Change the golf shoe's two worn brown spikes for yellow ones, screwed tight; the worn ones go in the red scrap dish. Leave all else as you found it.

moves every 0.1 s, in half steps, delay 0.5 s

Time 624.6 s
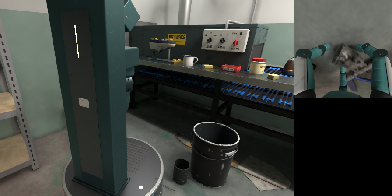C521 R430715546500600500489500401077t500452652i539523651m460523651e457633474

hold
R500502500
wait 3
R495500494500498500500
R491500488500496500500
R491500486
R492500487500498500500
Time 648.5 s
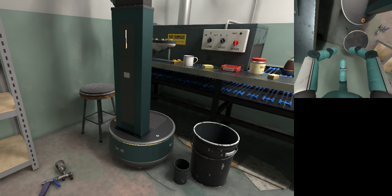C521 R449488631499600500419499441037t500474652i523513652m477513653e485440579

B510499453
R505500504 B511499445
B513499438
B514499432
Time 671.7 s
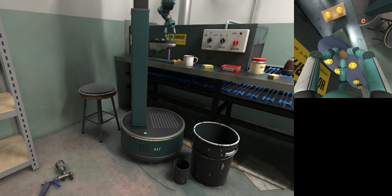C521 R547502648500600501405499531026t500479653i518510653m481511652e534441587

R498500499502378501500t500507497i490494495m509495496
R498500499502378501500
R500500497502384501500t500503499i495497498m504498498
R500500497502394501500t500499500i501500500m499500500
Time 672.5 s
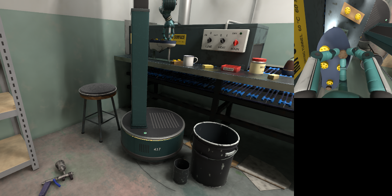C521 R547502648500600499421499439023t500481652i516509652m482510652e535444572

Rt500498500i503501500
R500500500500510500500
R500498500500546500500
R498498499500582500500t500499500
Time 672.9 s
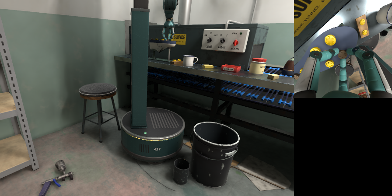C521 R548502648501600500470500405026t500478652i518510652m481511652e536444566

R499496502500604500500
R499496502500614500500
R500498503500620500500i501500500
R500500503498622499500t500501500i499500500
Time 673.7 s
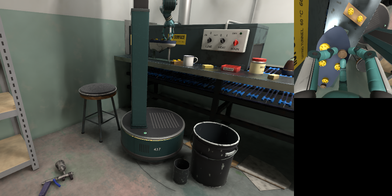C521 R547501648499600500421499438032t500475652i521512652m479512652e535444573

R500500500499472502500t500504498i493496497m506497498
R498500499500418503500t500505498i492496496m507496497
R498500499502388501500
R500500500500380500500t500505498
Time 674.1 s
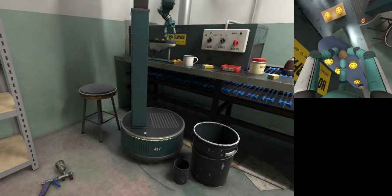C521 R547502648500600500405500532027t500478652i518511652m481511652e534440588

R498500499500378500500t500506498i492495497m507496497
R498500499502378501500
R500500497502384501500t500503499i497498499m503498499
R500500497503394500500t500499500i500500499m499500500
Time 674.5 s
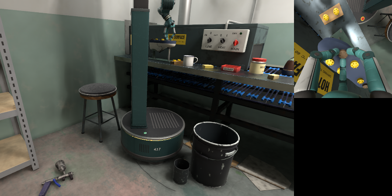C521 R547502648499600500402499522023t500480652i517510652m483510651e534441586

R500500500503424500500i501501500m499501500
R500498500502500501500t500498500i502501500m498501500
R498498499502568501500i502501500
R500498500500602500500
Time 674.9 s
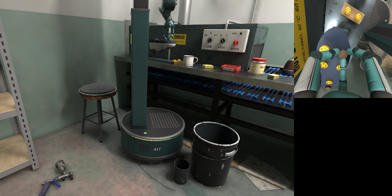C521 R547502648499600499421499438023t500480652i517510652m483510651e535444572

R500498500500614500500
R498498503500620500500
R499500502500622500500m500500501
R500500503500622500500i499500500m501500500
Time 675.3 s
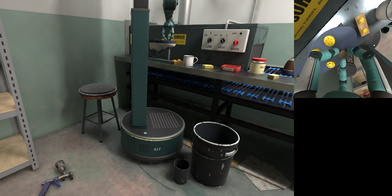C521 R547502648500600499456499410027t500478652i518510652m481511652e536444567

R500502503498618499500t500504499i495497498m505497498
R502502501498580499500t500503500i498499500m503498500
Rt500501500i499499500m502499500
R500500500499468502500t500503499i494497498m506497498
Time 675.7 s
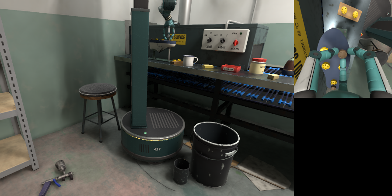C521 R547501648499600500405499469029t500477652i519511652m480511652e535443577

R498500499499412502500t500504498i493496497m507496497
R498500499500384500500t500505498i492496497m507496497
R500500497500380500500t500506498i492495497m508496497
R500500497502378501500t500507498i491495496m509495496
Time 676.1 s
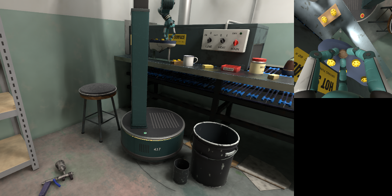C521 R547502648500600500411500545025t500480652i518510651m482510652e534440590

R500502497502378501500t500506498i492495496m508496496
R500500497503386500500t500502499i497498499m503498499
R500500497503396500500t500499500i501500500m499500500
R501502498502416501500t500499500i501501500m499501500
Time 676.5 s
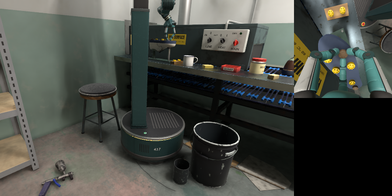C521 R547502648499600500400500508023t500480652i517510652m483510652e534442582

R500502500502454501500t500498500i502501500m498501500
R500500500i502501500
hold
Rt500499500i502501500m498501500
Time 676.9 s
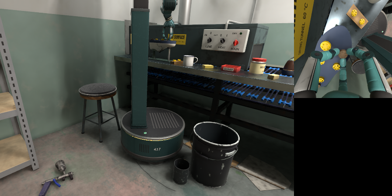C521 R547502648500600499437499422023t500480652i517510652m483510652e536444569

R500500500500516500500t500499500
R500498500500552500500t500498500m498501500
R500496500500586500500
R499496502500606500500i501501500
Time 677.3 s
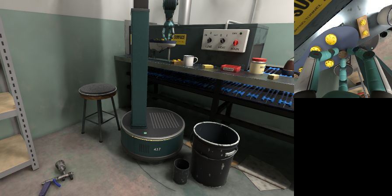C521 R547502648500600500471500404027t500478652i518511652m481511652e536444566

R499498502500616500500
R499498504500620500500
R500500503498622499500t500502500i499499500m501499500
R499502502498622499500t500504500i497498500m504498500
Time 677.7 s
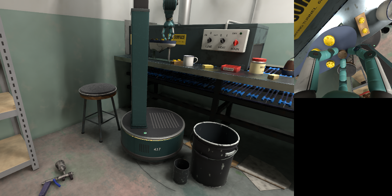C521 R547502648500600500456500410031t500476652i520512652m479512652e536444566

R499504502500616500500t500504500
R500502500499576502500t500503500i497498500m503498500
R501500498497524500500t500502499i497498499m503498499
R500500500499460502500t500505498i494496497m507496497
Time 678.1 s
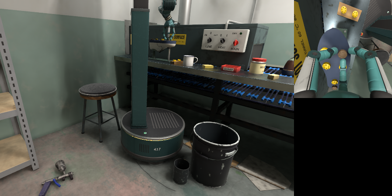C521 R547501648499600500404499471033t500475652i521512652m479512652e535443577

R498500499500408500500t500508496i490494495m510494494
R498500499500384500500t500507497m509495495
R500500497500380500500
R500498497502378501500i492495496m508495496
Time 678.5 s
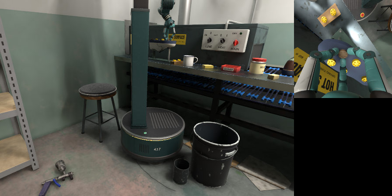C521 R547502648500600501411500546026t500479652i519511652m482510652e534440590

R500498497502378501500t500505498i493496497m507496497
R500500497503388500500t500502499i498499499m503498499
R500500497503398500500t500499500i501500500m499500500
R501498498502438501500t500499500i501501500
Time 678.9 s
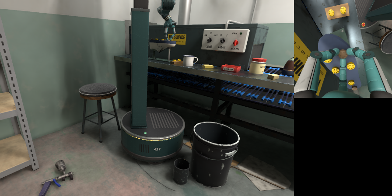C521 R547502648500600499400500495023t500480651i517510651m484510651e534442582

R501498498502514501500t500499500i502501500m498501500
R500498500502576501500t500499500
R499498502500606500500
R499498502500618500500
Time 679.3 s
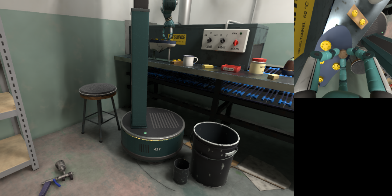C521 R547502648500600499439499421023t500480652i517510651m483510652e536444569

R499498502500622500500
R500500503500622500500t500502501i499500501m501499501
R500502503498620499500t500501500i499500500m501500500
R499502502498612499500t500504499i495497498m506497498
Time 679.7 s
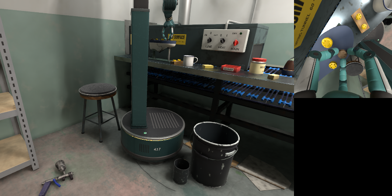C521 R547502648500600500439500421028t500478652i519511652m481511652e536444568

R500500500498572499500t500508497i490494496m511494496
R501500498499518502500t500509496i490494495m511494495
R501500498499454502500t500508497i491495496
R501500498500406500500t500507497
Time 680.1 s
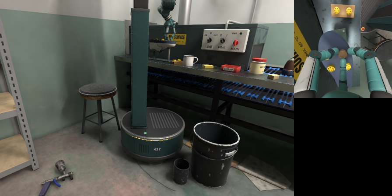C521 R547501648499600501401499485029t500478652i520511652m481511652e534442581

R500500497500384500500t500506498i492495497m508495497
R500500497500380500500t500507497i491495496m509495496
R501500498500378500500
R501500498502378501500t500506497i494496497m507496496
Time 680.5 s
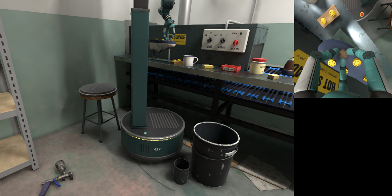C521 R547502648500600500411500546023t500480652i517510651m484510652e534440590

R501500498502386501500t500502499i498499499m502499499
R501500498502394501500t500499500i501500500m499500500
R500500500503424500500t500499500i501501500m499501500
R500500500504464501500t500498500i502501500m498501500
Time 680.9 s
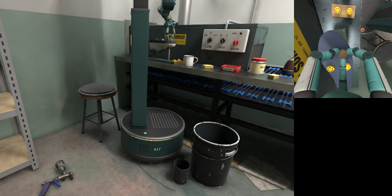C521 R547502648500600499402500482023t500480652i517510651m483510652e535443578

Rt500498500i502501500
hold
R500500500500502500500t500499500m498501500
R500500500500526500500t500499500i501501500
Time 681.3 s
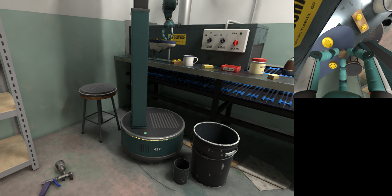C521 R547502648500600499449499414024t500479652i517510651m483510652e536444567

R500500500497566500500i502501501
R500498500499594502500
R499496502500610500500
R499498502500618500500
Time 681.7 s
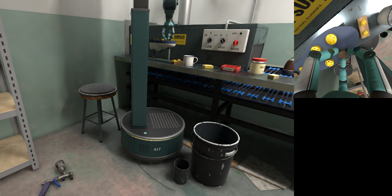C521 R547502648500600500472500404029t500477652i519511651m481511652e536444565

R499498504498622499500
R500500503498622499500t500503500i497498500m502499500
R499502502498620499500t500504500i496498500m503498500
R500504500498606499500t500504500
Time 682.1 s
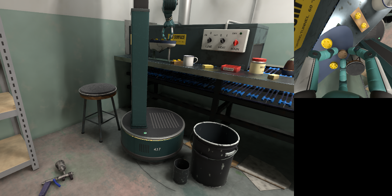C521 R547502648499600499436499423032t500476652i521512652m479512652e536444569

R500500500498562499500i497498498m503498499
R500500500500506500500t500504498i493496497m506496497
R500500500499444502500t500506497i491495496m509495496
R500500500499400502500t500504498i493496497m506497498
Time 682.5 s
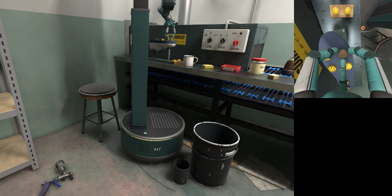C521 R547501648499600500400499501031t500476652i521512652m480512652e534442582

R498500499502380501500t500504498
R498500499502378501500t500505498i492496497m506496497
R501500498502380501500t500506497i492495496m508496496
R501500498502382501500t500504498i495497497m505497497
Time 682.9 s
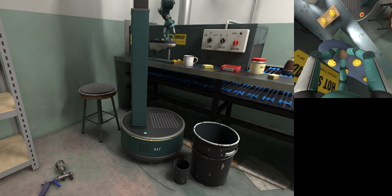C521 R547502648500600500411500545024t500480652i518510652m482510652e534440590

R498500499503388500500t500501500i499499500m501499500
R500500500503402500500t500499500i501500500m499500500
R500498500502466501500t500498500i501501500m499501500
R500498500500544500500t500498500i502501500m498501500
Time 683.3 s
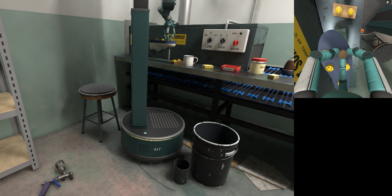C521 R547502648499600499406499467023t500480652i517510652m483510652e535443577

R500498500500592500500
R500498500500612500500
R499498502498620499500t500499500i502501500m499501500
R500498503498622499500m498501500
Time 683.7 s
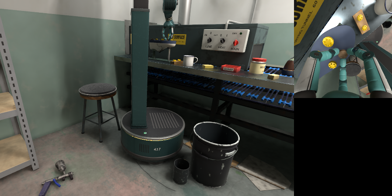C521 R547502648500600499459499409025t500479652i518510652m482510652e536444567

R500500503498622499500t500504501i497498501m503499501
R500502500498622499500t500502500i496498499m503498500
R500502500498598499500t500500501i499500500m500500501
R500502500498550499500t500501500i499499500m501500500
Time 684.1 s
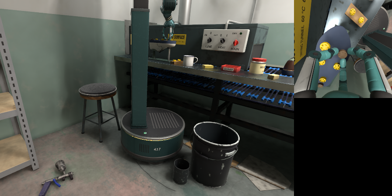C521 R547501648499600500426499433028t500477652i519511652m481511652e535444572

R500500500500492500500t500505498i495497498m505497498
R500500500500432503500t500508497i490494496m510494496
R501500498499394502500t500508497m509495496
R501500498500380500500t500506498i492496497m506496497
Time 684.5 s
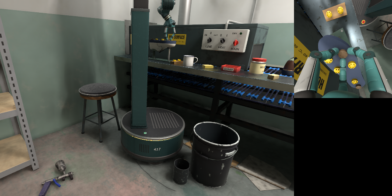C521 R547502648500600500404500527026t500479653i518511653m482511652e534441587

R500500497503380500500t500507497i491495496m507496496
R500500497502380501500i491494495m508495496
R501500498502382501500t500504499i495497498m505497498
R500500500502390501500t500501500i499500500m501500500
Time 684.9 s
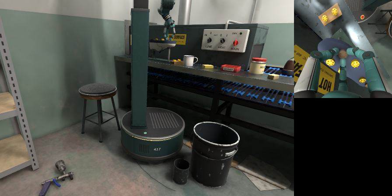C521 R547502648499600500404499528023t500480652i517510652m483510652e534441587

R500500500503404500500t500499500i501501500m499500500
R500500500503440500500t500498500i502501500m499501500
Rt500498500i502501500m498501500
R502500501502496501500t500498500i502501500m498501500
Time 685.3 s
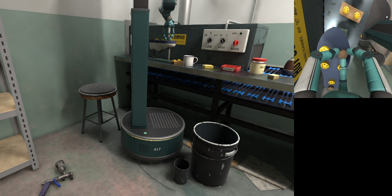C521 R547502648499600499412499453023t500480652i516510652m483510652e535444573

R500500500i502501500m498501500
Rt500499500i502501500m498501500
R498500499500508500500t500499500
R501498498497540500500
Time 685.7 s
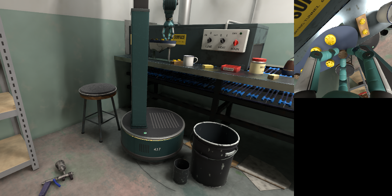C521 R547502648500600500470500405026t500478653i518510652m482510652e536444566

R500498500497576500500
R499498502500596500500
R499498502501604498500t500502500i498499500m501499500
R499498502500606500500
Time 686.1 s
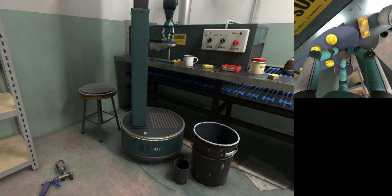C521 R547502648500600500471500404031t500476653i520512652m480512652e536444565

R499502502498604499500t500505498i494497498m505497498
R500502503498572499500t500503500i497498500m503498500
R502500501t500502499i497499499m502499499
R500500500500470500500t500505498i494497497m505497498
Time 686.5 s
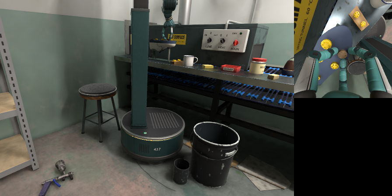C521 R547502648499600499431499427032t500476653i521512653m479512652e536444569

R498502499500422500500i493496496m506497497
R500500497500398500500
R500500497502394501500i495497498m504498498
R498500499502396501500t500502499i498499499m502499499
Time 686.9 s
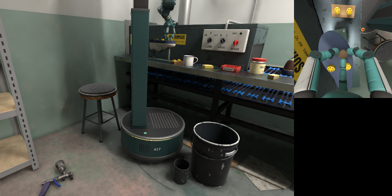C521 R547502648500600500401500488025t500479652i518510652m482510652e534442580

R500500500502400501500t500499500i501500500m499500500
R500500500502426501500t500499500i501501500
R500498500502466501500t500498500i502501500m498501500
R500498500
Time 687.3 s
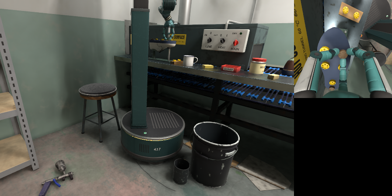C521 R547502648500600499415500447023t500480652i517510651m483510651e535444573

hold
hold
R501500498498526499500t500499501i501501501m499501501
R501500498498566499500t500498501m498501501
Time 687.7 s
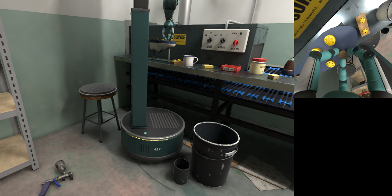C521 R547502648500600499464499407025t500479652i518510652m482510651e536444566

R499498502500594500500
R499496502501610498500t500499500i501501500
R499498502500618497500
R500500503498622499500
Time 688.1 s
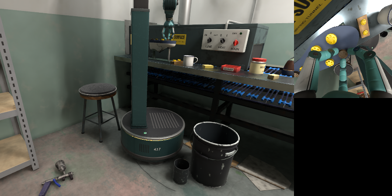C521 R547502648499600500471500404029t500477652i520511652m481511651e536444566

R500500503500622500500t500504500i497498500m503498500
R499502502500620500500t500505500i496498500m504498500
R500502500498606499500t500505500i496498500m504498500
R500500500498562499500t500502499i498499499m502499499
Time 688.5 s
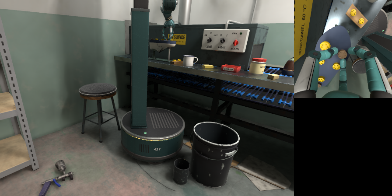C521 R547501648499600500421499438032t500475653i521512652m479512652e535444571

Rt500504497i495497497m505497497
Rt500507496i491495495m509495495
R500500500499490502500t500508497i490494495m510494495
R500498500499460502500i491495496
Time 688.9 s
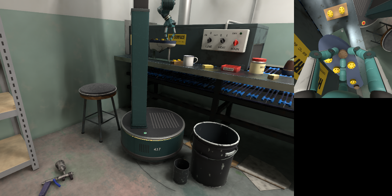C521 R547502648500600501403500522027t500478653i519511652m481511652e534441586

R500498500500434500500m509495496
R498498499500422500500
R498498499502420501500
R498498499502420501500
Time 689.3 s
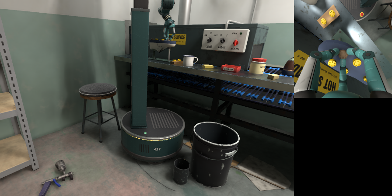C521 R547502648501600500412500548023t500480651i517510651m483510651e534439591

R500498497502420501500
R498498499500418500500
R498498499500420500500
R500498497502420501500
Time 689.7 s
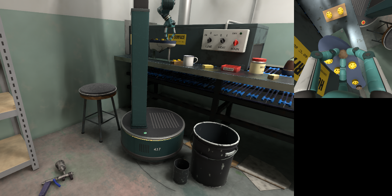C521 R547502648500600499400500509023t500481652i517510651m483510651e534441585

R500498497502420501500
R500496497502420501500
R500496500502430501500
R501498498502460501500
